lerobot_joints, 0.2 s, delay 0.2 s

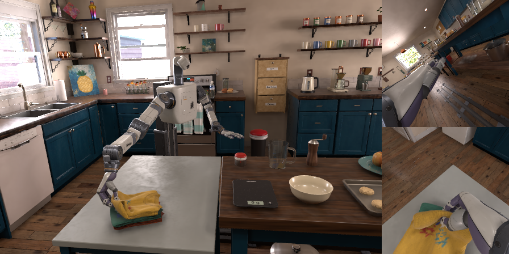R joints 41 65 15 20 29 -62 78, 397 -901 879, 63 5 -77, -50 -74 -45, 0, tips 14 40 124, 20 54 125, 4 54 125, -12 49 122, -28 51 109. L joints -50 59 -10 127 -65 -32 111, 337 298 771, 49 -10 -87, -87 6 -50, 29, tips 56 -104 74, 27 -143 97, 5 -154 102, -18 -145 97, -40 -123 85. Torso joints 685. Base. Camera 1265 -1487 1481, -58 77 -27, 80 59 -4
{"right_j1.pos": 41.3, "right_j2.pos": 64.8, "right_j3.pos": 14.9, "right_j4.pos": 20.5, "right_j5.pos": 28.8, "right_j6.pos": -61.8, "right_j7.pos": 78.0, "right_grip.pos": 0, "right_thumb_x.pos": 14.4, "right_thumb_y.pos": 39.9, "right_thumb_z.pos": 123.8, "right_index_x.pos": 20.4, "right_index_y.pos": 54.2, "right_index_z.pos": 125.3, "right_middle_x.pos": 4.3, "right_middle_y.pos": 54.4, "right_middle_z.pos": 125.3, "right_ring_x.pos": -12.4, "right_ring_y.pos": 48.8, "right_ring_z.pos": 121.8, "right_little_x.pos": -28.1, "right_little_y.pos": 50.7, "right_little_z.pos": 109.1, "left_j1.pos": -50.2, "left_j2.pos": 59.1, "left_j3.pos": -10.3, "left_j4.pos": 127.2, "left_j5.pos": -64.5, "left_j6.pos": -32.2, "left_j7.pos": 111.2, "left_grip.pos": 31, "left_thumb_x.pos": 55.9, "left_thumb_y.pos": -103.9, "left_thumb_z.pos": 74.2, "left_index_x.pos": 27.1, "left_index_y.pos": -142.9, "left_index_z.pos": 97.0, "left_middle_x.pos": 4.6, "left_middle_y.pos": -153.7, "left_middle_z.pos": 101.5, "left_ring_x.pos": -17.8, "left_ring_y.pos": -144.8, "left_ring_z.pos": 97.4, "left_little_x.pos": -40.2, "left_little_y.pos": -123.1, "left_little_z.pos": 84.9, "t1.pos": 685.1, "forward.pos": 0.0, "left.pos": 0.0, "turn_left.pos": 0.0}

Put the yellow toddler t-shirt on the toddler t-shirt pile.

{"right_j1.pos": 40.1, "right_j2.pos": 64.8, "right_j3.pos": 15.1, "right_j4.pos": 21.6, "right_j5.pos": 28.8, "right_j6.pos": -62.1, "right_j7.pos": 78.6, "right_grip.pos": 16, "right_thumb_x.pos": 14.8, "right_thumb_y.pos": 30.2, "right_thumb_z.pos": 124.1, "right_index_x.pos": 20.7, "right_index_y.pos": 62.9, "right_index_z.pos": 125.1, "right_middle_x.pos": 4.3, "right_middle_y.pos": 62.4, "right_middle_z.pos": 124.9, "right_ring_x.pos": -12.4, "right_ring_y.pos": 62.6, "right_ring_z.pos": 121.7, "right_little_x.pos": -27.8, "right_little_y.pos": 62.2, "right_little_z.pos": 109.0, "left_j1.pos": -50.2, "left_j2.pos": 59.1, "left_j3.pos": -10.3, "left_j4.pos": 127.2, "left_j5.pos": -64.5, "left_j6.pos": -32.2, "left_j7.pos": 111.2, "left_grip.pos": 31, "left_thumb_x.pos": 56.3, "left_thumb_y.pos": -103.5, "left_thumb_z.pos": 74.2, "left_index_x.pos": 26.6, "left_index_y.pos": -143.2, "left_index_z.pos": 96.9, "left_middle_x.pos": 4.8, "left_middle_y.pos": -153.0, "left_middle_z.pos": 102.0, "left_ring_x.pos": -17.9, "left_ring_y.pos": -144.6, "left_ring_z.pos": 97.6, "left_little_x.pos": -40.2, "left_little_y.pos": -123.0, "left_little_z.pos": 85.0, "t1.pos": 685.0, "forward.pos": 0.0, "left.pos": 0.0, "turn_left.pos": 0.0}
